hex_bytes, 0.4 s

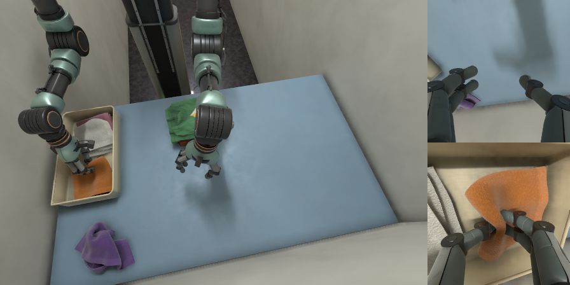R -453 704 211, 7 96 -27, 18 -27 -94, 2, tips 0 -10 144, 12 9 145, -12 10 145. L -55 603 169, -23 96 -19, 94 16 -32, 61, tips 0 39 146, 12 -38 147, -12 -38 147. Base. Camera 760, 0 92 40, 100 0 0

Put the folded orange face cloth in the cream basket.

80074E83F85B8017FBFFC800800800800800800800800800800800800800800800848800800800800800800800800800800800800
